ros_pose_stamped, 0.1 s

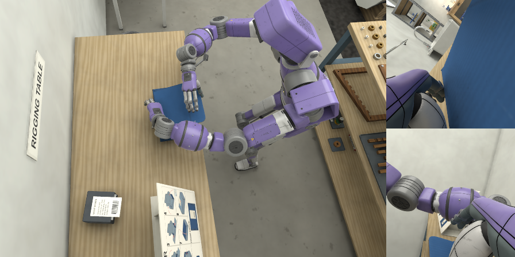R 456 21 1011, -22 59 -78, 34 79 51, 96, tips 27 -15 122, 21 105 125, 4 106 125, -12 107 121. L 660 7 910, 30 -21 -93, 2 98 -21, 92, tips 14 7 124, 19 -100 126, 4 -101 125, -13 -102 121. Base. Camera 645 591 2108, -12 -38 -92, -98 17 6
right_pose: {position: {x: 0.4556, y: 0.0206, z: 1.0113}, orientation: {x: -0.133, y: -0.933, z: -0.295, w: 0.158}}
right_gripper: {position: 0.0960}
right_thumb: {thumb_x: 0.0267, thumb_y: -0.0151, thumb_z: 0.1219}
right_index: {index_x: 0.0210, index_y: 0.1047, index_z: 0.1246}
right_middle: {middle_x: 0.0042, middle_y: 0.1060, middle_z: 0.1251}
right_ring: {ring_x: -0.0121, ring_y: 0.1069, ring_z: 0.1212}
left_pose: {position: {x: 0.6599, y: 0.0065, z: 0.9104}, orientation: {x: -0.005, y: 0.983, z: -0.107, w: 0.152}}
left_gripper: {position: 0.0923}
left_thumb: {thumb_x: 0.0138, thumb_y: 0.0070, thumb_z: 0.1240}
left_index: {index_x: 0.0191, index_y: -0.0996, index_z: 0.1258}
left_middle: {middle_x: 0.0040, middle_y: -0.1009, middle_z: 0.1250}
left_ring: {ring_x: -0.0126, ring_y: -0.1015, ring_z: 0.1213}
base: {forward: 0.0000, left: 0.0000, turn_left: 0.000}

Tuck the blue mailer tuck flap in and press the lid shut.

right_pose: {position: {x: 0.4760, y: 0.0159, z: 0.9971}, orientation: {x: -0.171, y: -0.914, z: -0.341, w: 0.135}}
right_thumb: {thumb_x: 0.0097, thumb_y: -0.0110, thumb_z: 0.1226}
right_index: {index_x: 0.0210, index_y: 0.1055, index_z: 0.1243}
right_middle: {middle_x: 0.0043, middle_y: 0.1061, middle_z: 0.1258}
right_ring: {ring_x: -0.0121, ring_y: 0.1070, ring_z: 0.1211}
left_pose: {position: {x: 0.6583, y: 0.0055, z: 0.9095}, orientation: {x: -0.004, y: 0.983, z: -0.106, w: 0.153}}
left_gripper: {position: 0.0939}
left_thumb: {thumb_x: 0.0171, thumb_y: 0.0079, thumb_z: 0.1241}
left_index: {index_x: 0.0215, index_y: -0.1016, index_z: 0.1258}
left_middle: {middle_x: 0.0036, middle_y: -0.1001, middle_z: 0.1256}
left_ring: {ring_x: -0.0126, ring_y: -0.1017, ring_z: 0.1211}
base: {forward: 0.0001, left: -0.0001, turn_left: 0.000}
